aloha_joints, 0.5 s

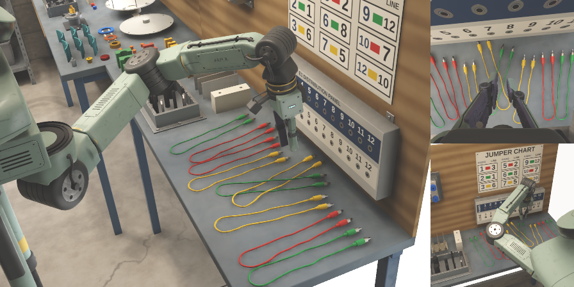R joints -35 103 72 93 -98 -102 -50, 750 -118 136, 13 -2 -99, -18 -98 -1, 18. Torso joints 606. Base. Camera 177 -955 829, 34 75 -56, 88 -46 -9
[-0.616, 1.795, 1.252, 1.631, -1.715, -1.789, -0.879, 0.15, 0.606, 0.000, 0.000, 0.000]

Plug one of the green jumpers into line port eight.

[-0.566, 1.680, 1.366, 1.519, -1.594, -1.665, -0.557, 0.15, 0.605, 0.000, 0.000, 0.000]
